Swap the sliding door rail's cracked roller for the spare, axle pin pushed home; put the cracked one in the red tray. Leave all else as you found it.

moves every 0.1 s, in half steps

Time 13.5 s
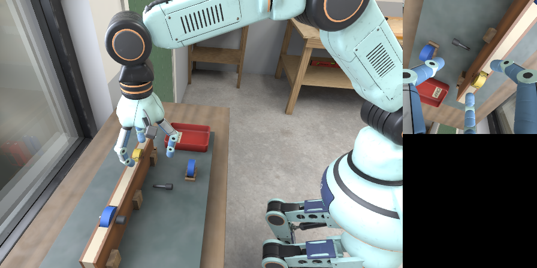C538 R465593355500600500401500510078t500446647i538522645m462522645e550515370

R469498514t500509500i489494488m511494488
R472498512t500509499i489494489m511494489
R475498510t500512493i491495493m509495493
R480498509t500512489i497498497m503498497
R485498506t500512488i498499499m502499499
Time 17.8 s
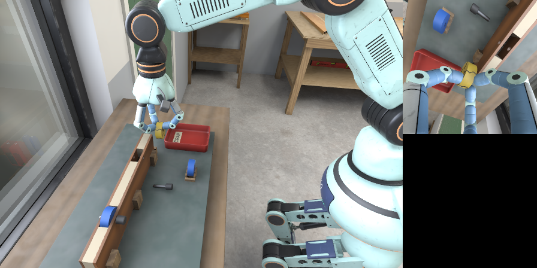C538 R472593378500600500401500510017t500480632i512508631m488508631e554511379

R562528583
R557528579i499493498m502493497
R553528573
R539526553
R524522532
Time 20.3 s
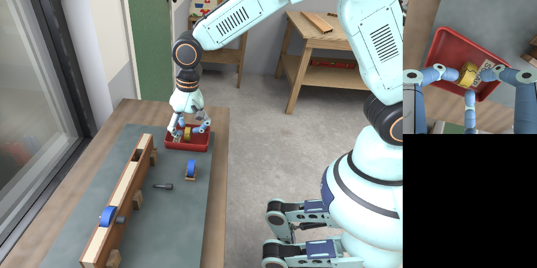C538 R486612397496600500401496510037t500472633i523513632m478513632e562504387

Rt500501500
hold
hold
R500488500
R500472500
R502454492
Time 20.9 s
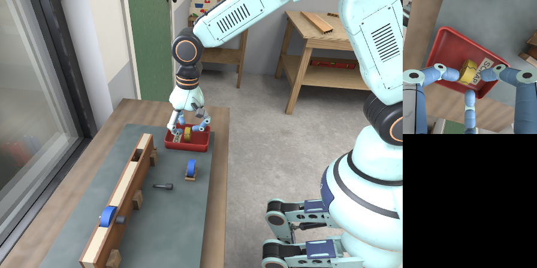C538 R487609397496600500401496510038t500473633i523513633m477513633e563503387

R501444477
R504456453
R508474427501498497500
R511488407499498496500
R511498397499498496500
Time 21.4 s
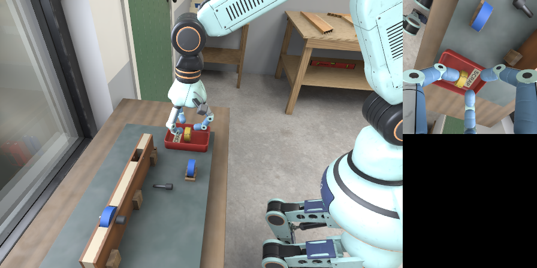C538 R488599382497600500400497509038t500473633i523513633m477513633e568500382

R512504402499498496500
R510506416
R506510442499500498500
R506514469499500498500
R502510489
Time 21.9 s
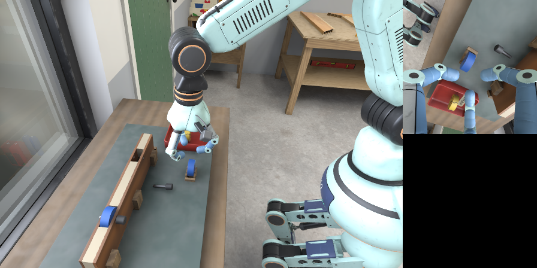C538 R490601363500600501400500509038t500473633i523513633m477513633e567500376

hold
hold
hold
R500510500
R500522500
R501536502500502500500
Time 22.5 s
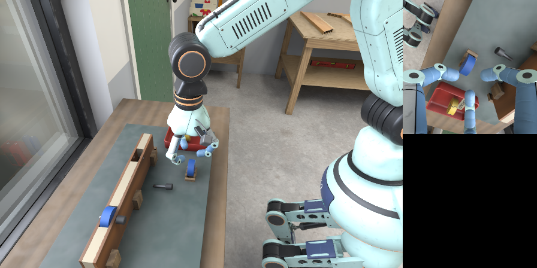C538 R490604362500600500400500508038t500473633i523513633m477513633e566501375

R501544502
R500538500500502500500
R500526500
hold
R501504502
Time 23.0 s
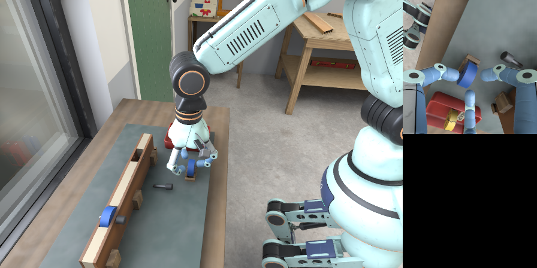C538 R490612362500600500400500510038t500473633i523513633m477513633e562504375

hold
Rt500502499i498499499m502499499
Rt500504499i495497498m505497498
Rt500511500i491495500m509495500
Rt500511501i491495501m509495501
Rt500509501i491495501m509495501
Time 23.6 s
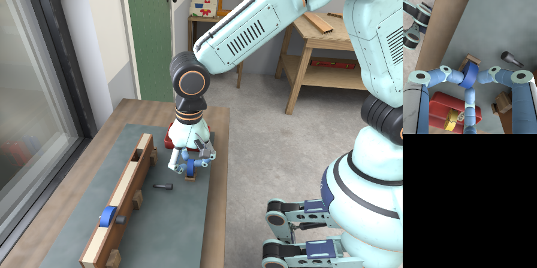C538 R491612363500600500400500510022t500481633i516510633m484510633e562503375

Rt500497499i500499499m500499499
Rt500500496i498497495m503497495
Rt500503494i495495493m505495493
R500494500t500505496m505496495
R500482500t500507497i495496497m505495497
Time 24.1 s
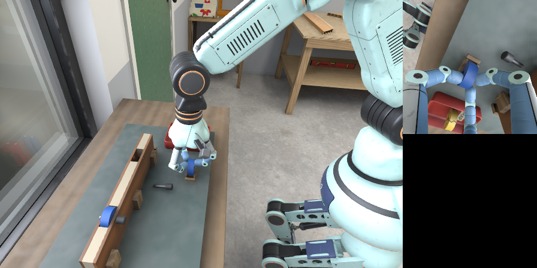C538 R490612363500600500400500510017t500480631i512508629m488508630e563503375

R497462499t500507498i497496499m503495499
R494440499i499495500
R481426496t500507497
R462424495498500501500
R437434493499500503500t500507496i499494498m501494498
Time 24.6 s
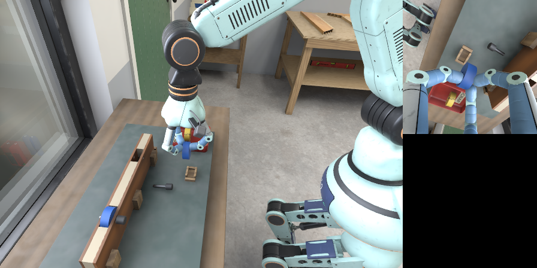C538 R486595362499600500400499510015t500480632i511508630m490508631e566501375

R416458490501500504500
R404480488501502504500
R406496487501502504500
R419504488i500494498m500494498
R441510492501500504500
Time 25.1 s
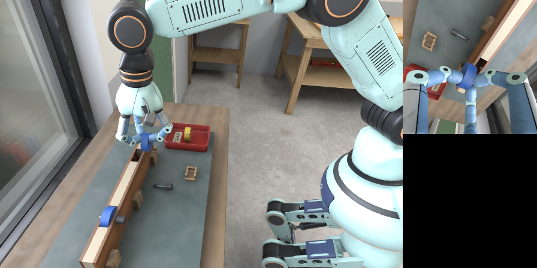C538 R462590359497600500401497511015t500480632i511508630m490508631e549516372

R466512497
R487510499i501494498m499493498
R494506499
Ri496496496m504496496
R500502500
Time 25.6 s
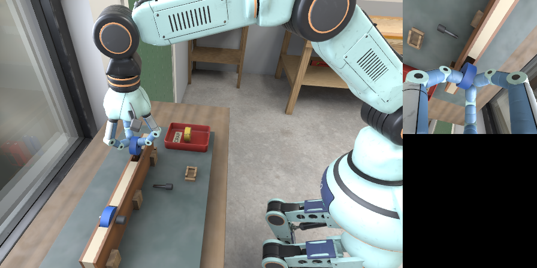C538 R457592359495600501401495511015t500480632i511508630m489508630e546520371

hold
hold
hold
hold
R502504499
R501506497499500498500
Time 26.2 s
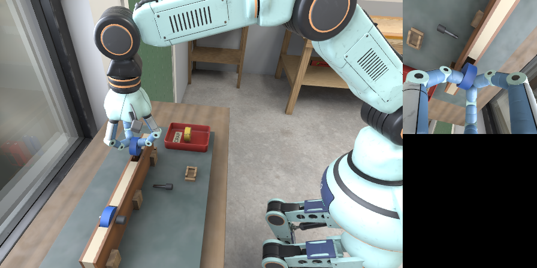C538 R458592359495600501401495511014t500480632i510508629m491508630e546520371

R501508497
R502510499
R502510499502500499500
R500510500
R500510500
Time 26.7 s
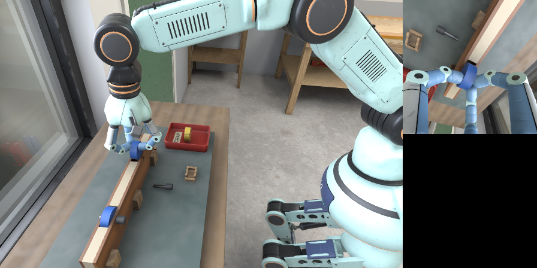C538 R458595358496600501401496511014t500480632i510508629m491508630e545521371

R500510500
R500510500
R500510500
R500510500
R500510500
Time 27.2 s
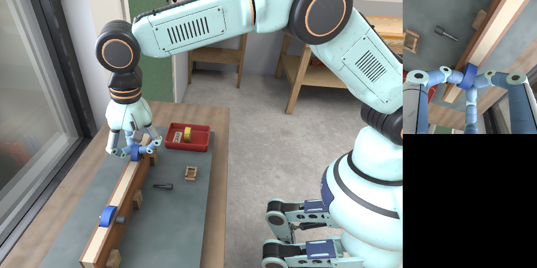C538 R458598358496600501401496511014t500480632i510508629m491508630e545521371

R500510500
R500510500
R500510500
R500510500t500505497i498496498m502496498
R500506500t500502499i499499499m501499499
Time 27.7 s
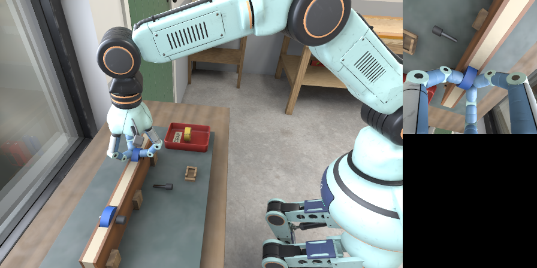C538 R458601358496600501401496511014t500480632i510508629m491508630e544522371

R500502500t500499500i501501500m499501500
Rt500497500i503502500m497502500
Rt500495500i505502500m495502500
Rt500492502i510504502m490504502
Rt500497500m491503502
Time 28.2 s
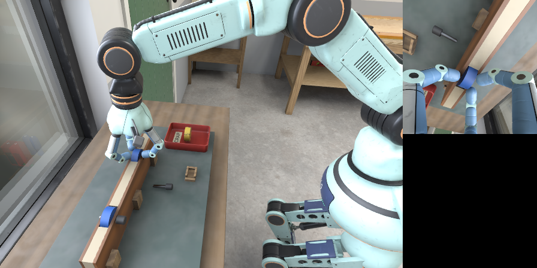C538 R458601358496600501401496511029t500473633i517512630m483512631e544522371

Ri507502502m493502502
hold
Rt500501500i502500501m498500501
hold
hold
R500490500t500499500i501500500m499500500
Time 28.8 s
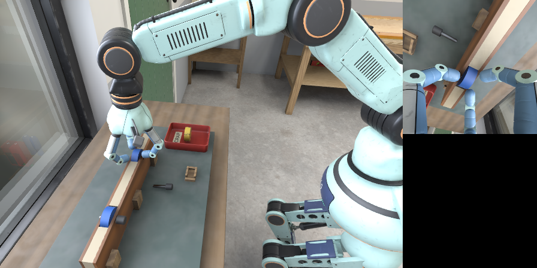C538 R458601358496600501401496511035t500474632i522513632m478513632e544522371

R502478499
R506462498
R513454498
R518462497
R518476497
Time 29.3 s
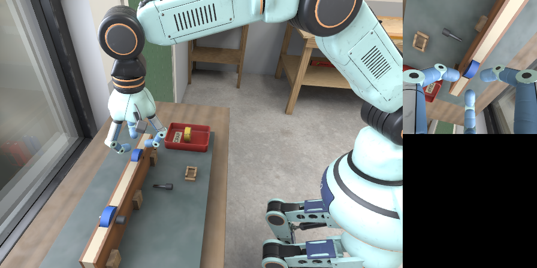C538 R461591358496600501401496511036t500473632i522513632m478513632e548518371

hold
R503498501
hold
hold
Rt500498502i502501502m498502502
Rt500488510i513507511m487507511
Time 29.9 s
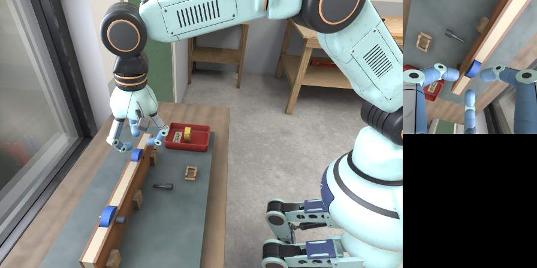C538 R462590358496600501401496511039t500472634i524514634m476514634e549516371

Rt500472515i530517516m470517516
Rt500459512i539523512m461522512
Rt500460504i534520503m466520503
Rt500474499i521512498m479512498
Rt500487498i509505498
